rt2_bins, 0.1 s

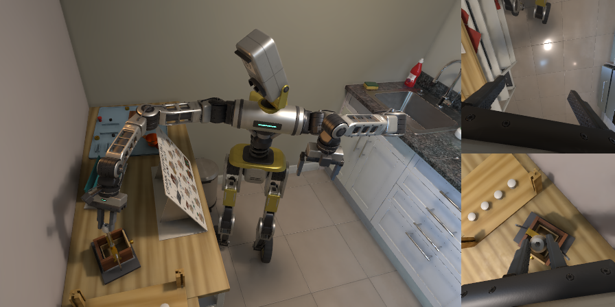R 585 -512 189, 43 -5 -90, -11 -99 0, 28. L 364 174 344, 0 0 -100, 0 100 0, 110. Base. Camera 1122 -109 1047, -75 -2 -66, -10 99 8

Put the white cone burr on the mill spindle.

0 128 128 126 128 128 128 255 128 128 128 128 128 128 0 128 128 128
